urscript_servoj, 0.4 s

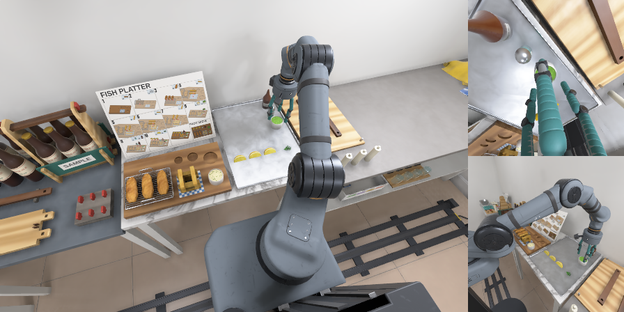R joints 39 -21 59 67 -18 64 -36, 631 -247 75, 0 0 -100, 1 -100 0, 73. Torso joints 862. Base. Camera 8 150 803, 53 -15 -84, -27 -96 0
servoj([0.6875, -0.3739, 1.0295, 1.1611, -0.3071, 1.1182, -0.6214])
rq_move(110)
set_torso([0.862])
set_base([0.000, 0.000, 0.0000])

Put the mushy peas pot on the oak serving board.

servoj([0.6871, -0.3768, 1.0819, 1.1660, -0.2857, 1.0484, -0.5965])
